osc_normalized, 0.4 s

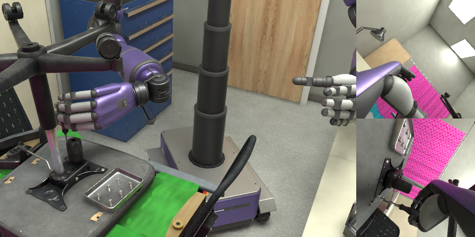R 442 -719 911, -45 -87 -19, 88 -47 10, 26, tips 26 55 217, 37 106 219, 7 109 219, -22 104 212, -48 107 191. L 754 12 1080, -18 -98 10, -96 15 -24, 168, tips 26 18 216, 37 -182 218, 7 -183 219, -22 -184 213, -49 -181 180. Camera 1647 -705 1605, -81 26 -52, 29 96 2

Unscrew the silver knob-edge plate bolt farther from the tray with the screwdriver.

[0.000, 0.002, -0.008, 0.000, 0.000, 0.000, 0.86, 0.000, 0.000, 0.000, 0.000, 0.000, 0.000, 0.000, 0.000, 0.000, 0.000, 0.000, 0.000, 0.000, 0.000, 0.000, 0.000, 0.000, 0.000, 0.000, 0.000, 0.000, -1.00, 0.000, 0.000, 0.000, 0.000, 0.000, 0.000, 0.000, 0.000, 0.000, 0.000, 0.000, 0.000, 0.000, 0.000, 0.000]
